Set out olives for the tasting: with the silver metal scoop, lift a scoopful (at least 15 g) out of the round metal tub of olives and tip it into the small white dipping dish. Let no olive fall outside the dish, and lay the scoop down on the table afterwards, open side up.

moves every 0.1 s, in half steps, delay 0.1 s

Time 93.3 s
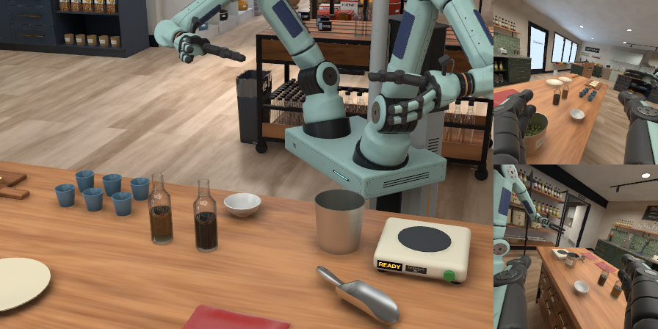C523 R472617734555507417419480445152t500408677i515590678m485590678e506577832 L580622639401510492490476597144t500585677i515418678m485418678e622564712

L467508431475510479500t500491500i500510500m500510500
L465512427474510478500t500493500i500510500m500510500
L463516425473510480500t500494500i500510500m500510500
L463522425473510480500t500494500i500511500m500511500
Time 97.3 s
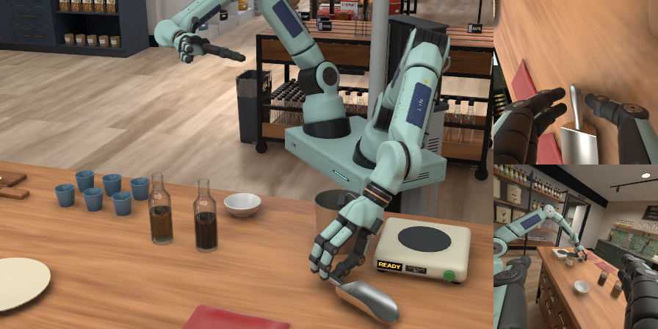C523 R472617734555507417419480445152t500408677i515590678m485590678e506577832 L539695560446580474563558551029t500526676i515474678m485474678e606598651

L492506494t500496501i500505500m500505500
L494504495t500496501i500505500m500505500
L497504498t500496501i500505500m500505500
Lt500501500i500501500m500505500
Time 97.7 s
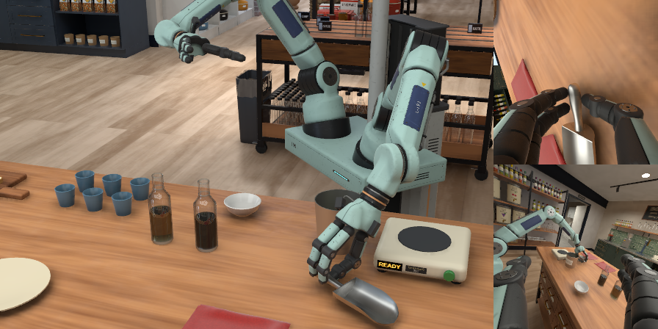C523 R472617734555507417419480445152t500408677i515590678m485590678e506577832 L538696559446580474563558551019t500520677i515478679m485480678e605599650

Lt500501500m500505500
Lt500496499i500505499m500503499
Lt500488496i500511496m500508497
Lt500480492i500516494m500513494
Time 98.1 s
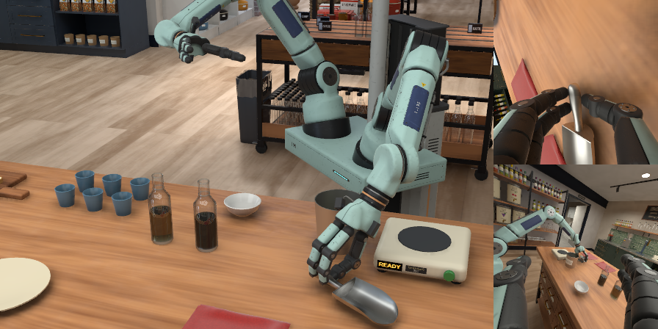C523 R472617734555507417419480445152t500408677i515590678m485590678e506577832 L538696559446580474563559551016t500520676i515479679m485482678e605599650

Lt500478490i500518493m500516493
Lt500479491
Lm500515494
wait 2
L499490502503496502500
L499478504508492503500
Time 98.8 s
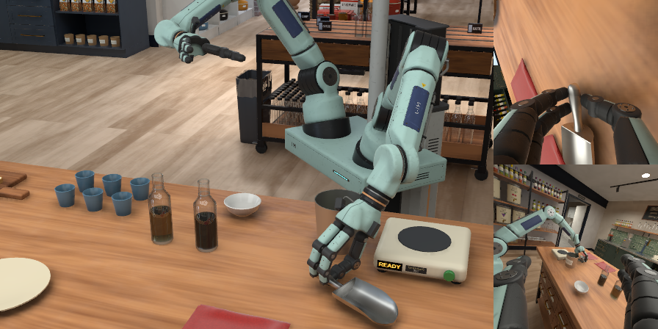C523 R472617734555507417419480445152t500408677i515590678m485590678e506577832 L538696559446580474563559552015t500518676i515480678m485483678e605599650

L497460510514486505500
L498446516520482510500
L497436518522480514500
L500432517525482516500
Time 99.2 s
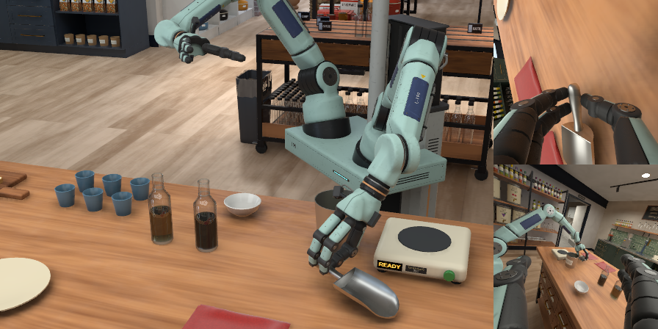C523 R472617734555507417419480445152t500408677i515590678m485590678e506577832 L537687562444580477552555565015t500518676i515480678m485483678e605594654

L499432519527484517500
L497432520529488519500
L497432520527492520500
L497434520527494520500
